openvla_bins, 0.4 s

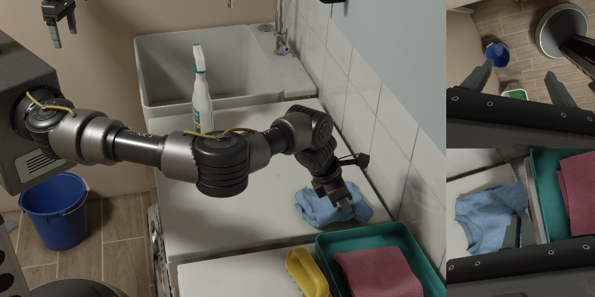R 294 139 1321, 45 66 60, 16 60 -78, 5. L -475 -337 1657, 3 80 60, -26 59 -77, 88. Base. Camera 995, -3 -80 -61

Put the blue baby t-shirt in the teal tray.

141 134 103 130 128 128 15 128 128 128 128 128 128 204 128 128 128
